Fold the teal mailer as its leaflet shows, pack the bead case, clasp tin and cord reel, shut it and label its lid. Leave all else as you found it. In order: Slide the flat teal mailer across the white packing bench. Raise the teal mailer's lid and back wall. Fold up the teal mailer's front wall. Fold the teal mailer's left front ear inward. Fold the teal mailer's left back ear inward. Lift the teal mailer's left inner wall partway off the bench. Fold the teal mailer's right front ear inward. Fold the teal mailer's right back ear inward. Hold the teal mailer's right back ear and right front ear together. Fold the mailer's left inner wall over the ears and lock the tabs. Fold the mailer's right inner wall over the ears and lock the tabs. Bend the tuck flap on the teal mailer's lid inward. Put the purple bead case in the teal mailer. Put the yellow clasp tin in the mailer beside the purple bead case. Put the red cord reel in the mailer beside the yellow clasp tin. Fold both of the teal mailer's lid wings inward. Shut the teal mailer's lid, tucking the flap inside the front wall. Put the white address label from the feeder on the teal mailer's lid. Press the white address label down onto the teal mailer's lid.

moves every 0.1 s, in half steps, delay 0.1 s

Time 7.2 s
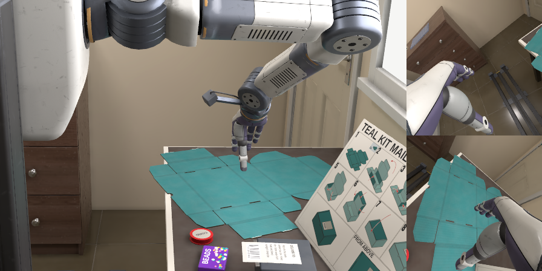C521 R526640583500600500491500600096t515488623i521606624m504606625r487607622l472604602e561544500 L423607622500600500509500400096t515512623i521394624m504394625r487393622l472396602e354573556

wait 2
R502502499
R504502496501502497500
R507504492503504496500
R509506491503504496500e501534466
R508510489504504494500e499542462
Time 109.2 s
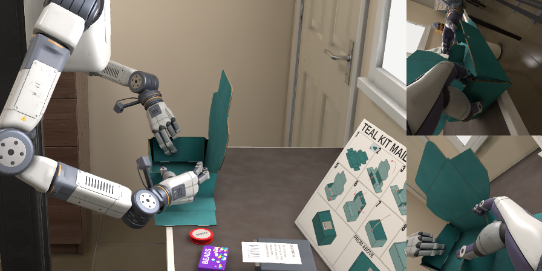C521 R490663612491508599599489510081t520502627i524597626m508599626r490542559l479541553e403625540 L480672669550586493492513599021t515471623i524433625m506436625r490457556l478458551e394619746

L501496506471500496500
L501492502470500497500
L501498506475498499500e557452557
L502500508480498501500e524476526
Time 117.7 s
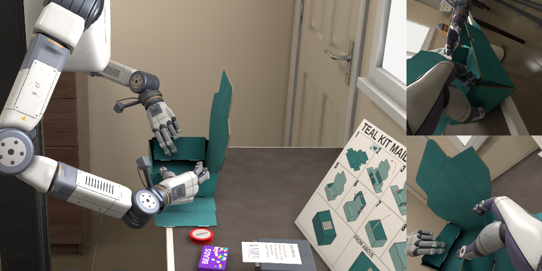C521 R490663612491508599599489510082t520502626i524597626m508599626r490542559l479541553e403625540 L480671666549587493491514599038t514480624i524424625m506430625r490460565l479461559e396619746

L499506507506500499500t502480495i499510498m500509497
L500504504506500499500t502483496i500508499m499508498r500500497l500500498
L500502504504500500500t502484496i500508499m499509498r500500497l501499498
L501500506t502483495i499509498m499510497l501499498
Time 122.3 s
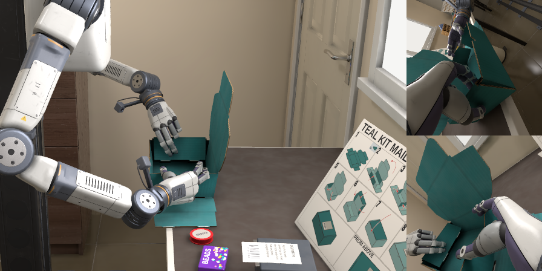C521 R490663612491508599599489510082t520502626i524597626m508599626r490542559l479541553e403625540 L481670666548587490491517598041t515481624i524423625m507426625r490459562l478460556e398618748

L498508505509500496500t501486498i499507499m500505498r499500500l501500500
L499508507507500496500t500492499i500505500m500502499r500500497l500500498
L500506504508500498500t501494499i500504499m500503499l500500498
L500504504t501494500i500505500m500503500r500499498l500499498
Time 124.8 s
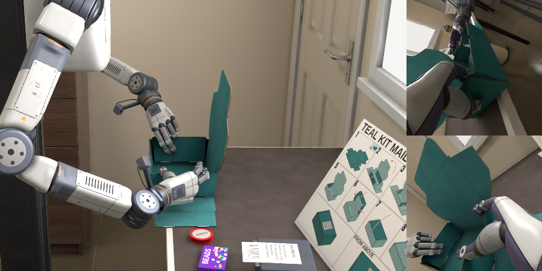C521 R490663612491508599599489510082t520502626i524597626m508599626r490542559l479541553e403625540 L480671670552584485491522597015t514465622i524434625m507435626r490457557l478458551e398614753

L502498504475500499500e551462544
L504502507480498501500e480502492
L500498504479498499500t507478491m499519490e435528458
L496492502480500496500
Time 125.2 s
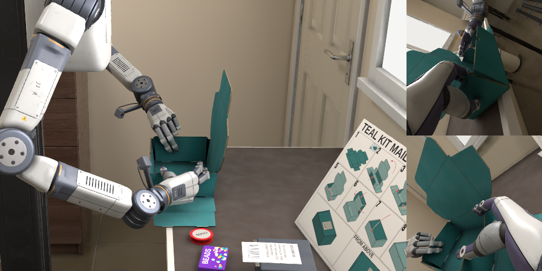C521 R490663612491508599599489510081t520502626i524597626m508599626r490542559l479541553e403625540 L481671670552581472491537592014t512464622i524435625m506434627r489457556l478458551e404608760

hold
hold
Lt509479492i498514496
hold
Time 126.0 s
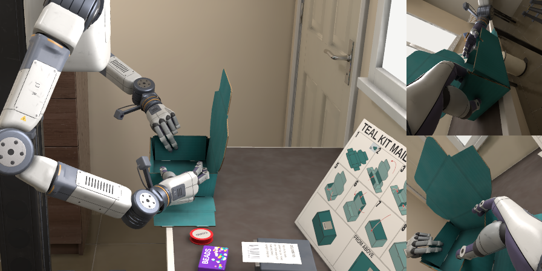C521 R490663612491508599599489510081t520502626i524597626m508599626r490542559l479541553e403625540 L480671670553579469492541591014t512464622i524436625m506435626r489457556l478458551e397611756

L500500487516500501500t508486495i498508497m499512494e521498507
L500498482516500501500t503493498i499504499m500505498e497516486
L501498484516500501500t499499499i500499500m500498500
L501502488517500503500t498501500i501497501m500496501
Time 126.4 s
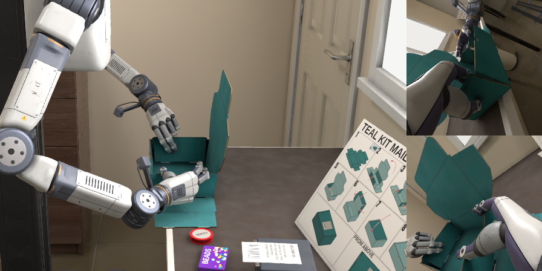C521 R490663612491508599599489510082t520502626i524597626m508599626r490542559l479541553e403625540 L480671668552583479492529595016t514467623i523436625m506436625r489457556l478458551e402610758

L502504490519498502500t499498499i501499500m500498501
L502502490517498503500t499498499i500498500m500497500
L501500493515500504500t499498499i500498500
L501498493507502505500t500507500i500490500m500491500r500500503l500500502
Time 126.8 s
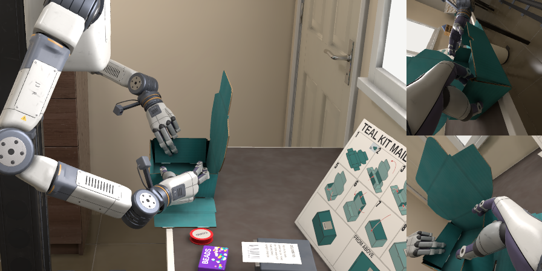C521 R490663612491508599599489510082t520502626i524597626m508599626r490542559l479541553e403625540 L481671667551586490491516598026t513472624i524431625m506432626r489457556l478458551e396618748

L501496493499502507500t501504500i500494500m500498500r500502506l500500503
Lt502507500i500492499m500497499r500501504l501501503
L500500500502500499500t503502500i500497500m500504499r501502507l501502507
L499506503505500497500t501494500i500502500m500503499l501502505
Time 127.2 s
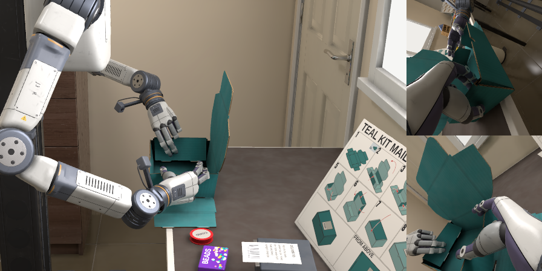C521 R490663612491508599599489510082t520502626i524597626m508599626r490542559l479541553e403625540 L481670666549587490491516598040t515480624i524422625m506428625r490458562l478460556e397619747

L498508505507498496500t501490499i500506500m500505499r500501502l501501502
L499508507509498496500r500500498l501500498
L499506507508500498500t501493499i499505500m500504499r500500497
L499504507506500499500t501494499i499505499m500505498r500500497l500499498
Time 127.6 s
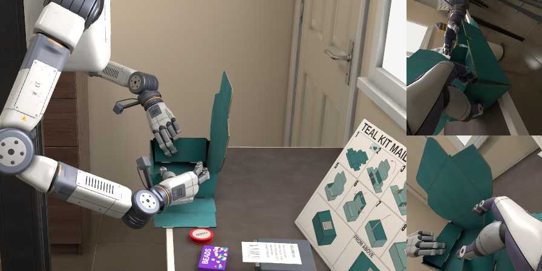C521 R490663612491508599599489510082t520502626i524597626m508599626r490542559l479541553e403625540 L480671667551586495491512599030t515473623i524426625m506430625r490459564l479461557e395619746

L500502509504500500500t501494499i499505499m500506498l500499498
L500500509t501494499i500506499m500507498r500499498
L500500509t501494499l500500499
L500500504512500501500t501494498i500506499m499507498l500500499
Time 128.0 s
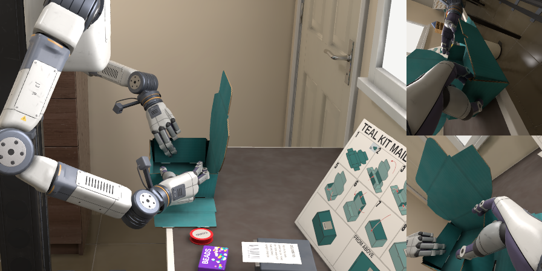C521 R490663611491508599599489510082t520502626i524597626m508599626r490542559l479541553e403625540 L480672669550586497491509599021t515468623i523430625m507433624r490459561l479460555e395619746

L502504499526500503500t501493498i499506499m499508498r500500499
L501504497526500503500t501492498i499507499m500509498
L502502499t501491498
Lt501489497i500505499m500507498
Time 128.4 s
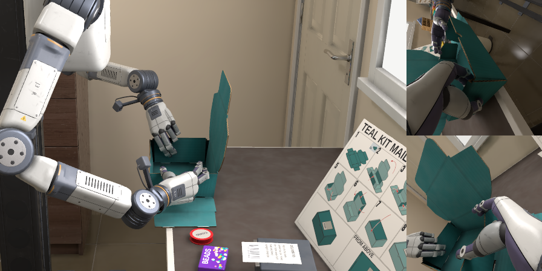C521 R490663611491508599599489510081t520502627i524597626m508599626r490542559l479541553e403625540 L480672669549587509491495599015t516466623i523434624m506437624r490459560l479460554e394623741

Lt501487496i500506499m499508498r499499499l500500499
Lt501486495i500507498m499509497
Lt501485495i499508498m499510496
Lt501484495i499508498m500510496r500500499
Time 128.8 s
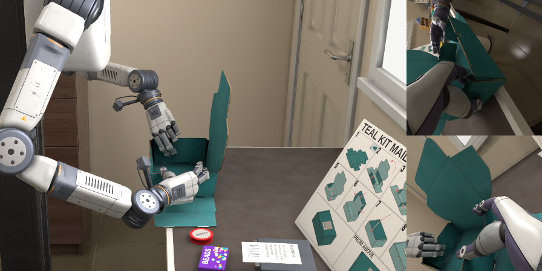C521 R490663612491508599599489510081t520502627i524597626m508599626r490542559l479541553e403625540 L480672669549587509491495599013t515464623i523436624m506438624r490458559l478460553e394623740

Lt501485495i499507498r500500498l500499499
Lr500499498l500499498
Lt502482493i499508498m499511496r500499498
R503504501499502503500 Lt501485494i499507498m499509496
R503506501499502507500 Lt501484494
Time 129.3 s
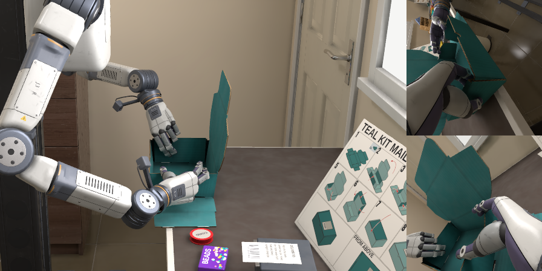C521 R490663612491508599599489510081t520502627i524597626m508599626r490542559l479541553e403625540 L480672669549587509491495599012t515464623i523436624m506438624r490457557l478459552e394623740

R501510502499500512500 Lm500509496r500500499
R500512500500500513500 Lt501485495
R500514500498500514500
R500516500499500516500
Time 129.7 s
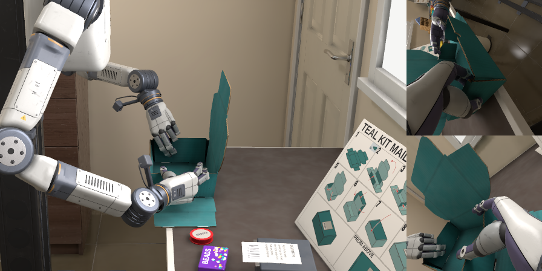C521 R490663612491508599599494510082t518502626i524597626m511599626r490542559l479541553e404624539 L480672669549587509491495599011t515464623i523436624m506439624r490457556l478459551e394623740

R503518501499500516500t497499499
R502518499i499500500
L502500499497500499500
R501516497498500510500 L501498502487500500500
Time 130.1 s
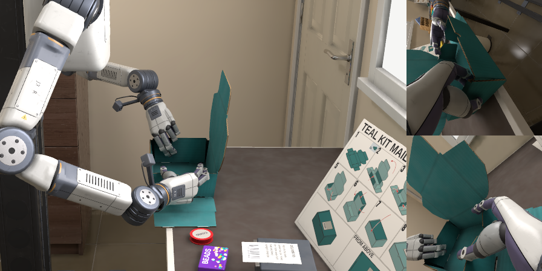C521 R490663612490508599599499510081t517502626i525597626m515600625r490542559l479541553e404623537 L480672669549586509491495599011t515464623i523436624m506439624r490457556l478459551e394623741

Rt498499500i499499500m492498501 L502496504477500498500t502484494i499508498m499510496
L503496505472500498500e506468544
Rm492498500 L503496505472500498500
L505496506470500499500t503484495m500512495
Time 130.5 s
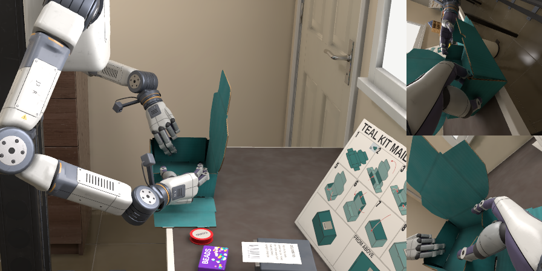C521 R490663612490508599599499510081t517502626i525596626m515600625r490542559l479541553e404623537 L480672669550586497491508599011t514463623i523437625m506438625r490457556l478459551e395619747

L504494504470500497500t503482493i499509497m500514493
L505494502471500496500t504479491i499510496m499516492
L504498503474500497500t505478491i499511496m499518491
L505502506479500499500e528476526
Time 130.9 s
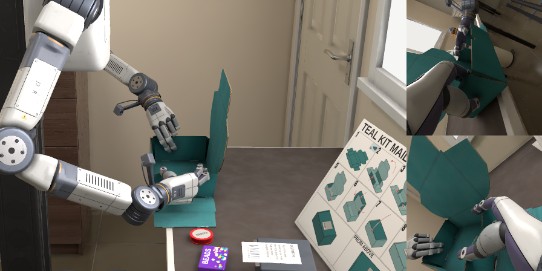C521 R490663612490508599599499510081t517502626i525596626m515599625r490542559l479541553e404623537 L480671670552583480492528596008t513461622i523438624m506437626r490457556l478459551e401610758

L505502506482498500500t506480492e465512484
R499516498 L500496500479500499500t506483493m497519490e437528462
L500492500484500499500
L501496502493500499500
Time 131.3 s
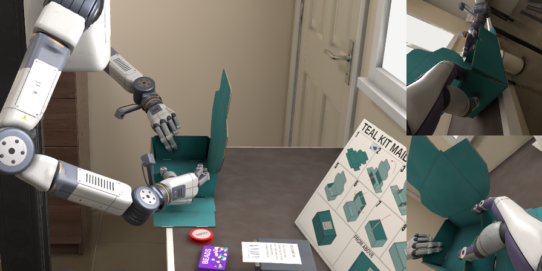C521 R490663612490508599600499510080t517502626i525596626m515599625r490542559l479541553e404623537 L481671671553579469492541591006t513459621i524439624m508437626r490457556l478459551e401609758

L503498501
Lt508483493m499521489
hold
hold
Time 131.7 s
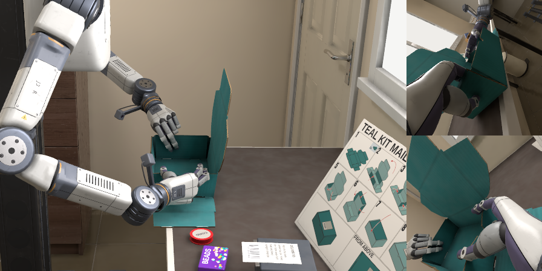C521 R490663612490508599600499510080t518502626i525596626m515599625r490542559l479541553e404623537 L481670671553578468492543590006t512459621i524439624m505436627r490457556l478459551e399610757

L504500498504500500500t509486494i498508497m502516491l500499499
L504500498512500501500t509490497i499505498m502513493
L501502497514502502500t509494499i499503499m501512494e542480526
L500502496514500502500t508497499i500502499m499510494
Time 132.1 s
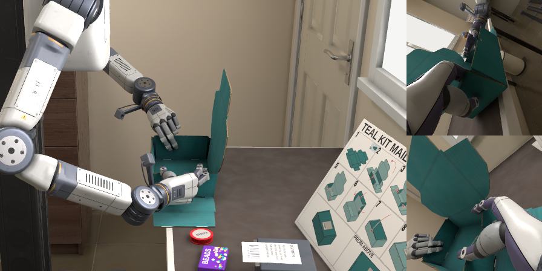C521 R490663612490508599600499510080t518502626i525596626m515599625r490542559l479541553e404623537 L481671671553580471492539592006t513459622i523439624m506437626r490457556l478458551e404608760

L499500489518500500500t507498500m499510495
L500500491525500501500t506498500i500502500e456540457
L501508497528498502500t504495499i499500500m500510495
L504512500524498504500t503493498m500509496
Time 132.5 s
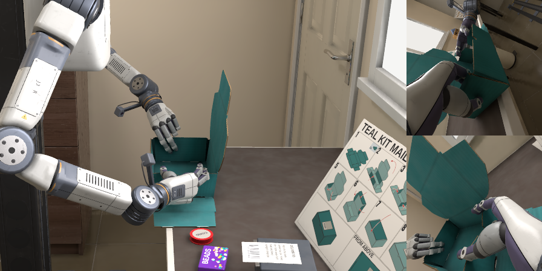C521 R490663612490508599599499510080t518502626i525596626m515599625r490542559l479541553e404623537 L480671670552583482492526596010t516464624i523439624m506439625r490457556l478458550e402611757

L503514501515498504500t502494498i500501500
L502518504507500501500t502495499m500507497
L502522504
L502524504t501496499m500506498
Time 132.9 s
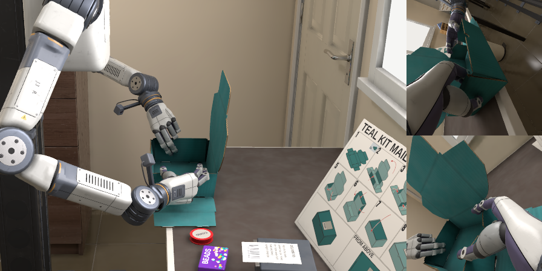C521 R490663612490508599599499510080t517502626i525596626m515599625r490542559l479541553e404623537 L481673670551585492491514599007t516462623i523439624m506440624r490457556l478458550e397616751

L501528506
L501534506t499494498m500503500
L501536506
hold
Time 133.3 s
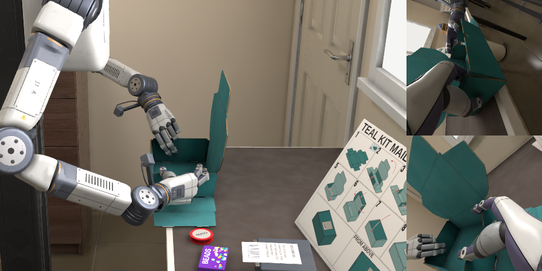C521 R490663612490508599599499510080t518502626i525596626m515599625r490542559l479541553e404623537 L481673670553584492491515599007t516463623i523440624m506442623r490456555l478458550e398615751

Rt498499499
Rt497500499
Ri499500499m493501500
L501534506
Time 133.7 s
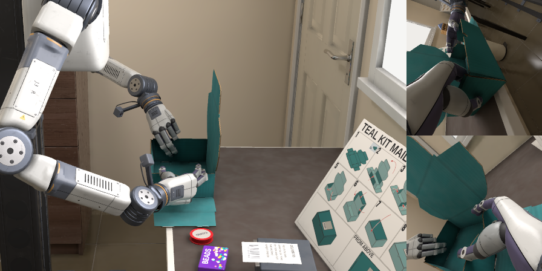C521 R489664612490508599599500510077t518504626i525595627m514596625r490542559l479541553e404623537 L481673670553584492491515599007t515462623i523440624m506441624r490456556l478458550e397616751

Rt498500499i499499499m493499500 L501540506
Rt498501500i499499500 L501542506
Rt498502500i499498500m493498501
Rt497502500i499498500m493498501
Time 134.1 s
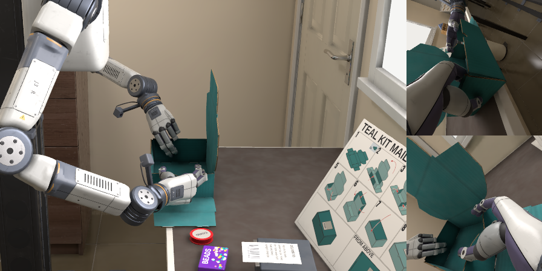C521 R489664612490508599599500510071t518506625i525592626m513593625r490542559l479541553e404623537 L481674670553584492491515599007t515463623i523440624m506441624r490456556l478458550e398616751

hold
hold
Rt498502500i499499500m494499500
L501538506
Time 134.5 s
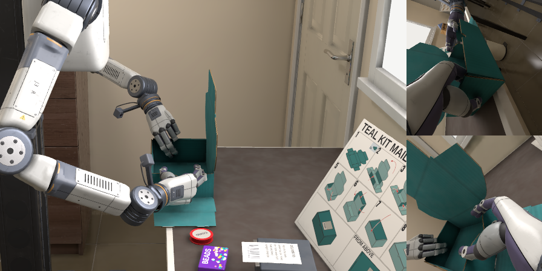C521 R489664612490508599599500510067t517508625i524590626m512591626r490542559l479541553e404623537 L481674670553584492491515599007t514463623i523440624m506441624r490456556l478458550e398616751

hold
Rt498501499i499499500m494499500
L505502502500500500500
Rt498501499i499499499m494498500
